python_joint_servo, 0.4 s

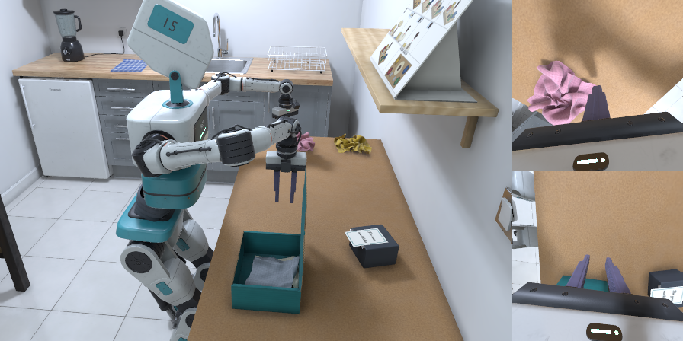R joints 112 26 -108 100 108 -80 -21, 440 -92 933, 0 -1 -100, 100 0 0, 39. L joints 90 81 -92 81 90 -88 -45, 418 564 869, 0 0 -100, -71 -71 0, 0. Torso joints 313. Base. Camera 456 -1297 1673, -8 88 -47, 100 10 0
right.servo_j([1.956, 0.456, -1.879, 1.749, 1.891, -1.394, -0.363])
right.gripper.move(0.039)
left.servo_j([1.578, 1.414, -1.612, 1.414, 1.577, -1.537, -0.786])
left.gripper.move(0.000)
torso.move(0.313)
base.move(0.000, 0.000, 0.000)

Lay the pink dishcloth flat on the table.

left.servo_j([1.518, 1.383, -1.629, 1.320, 1.588, -1.461, -0.849])
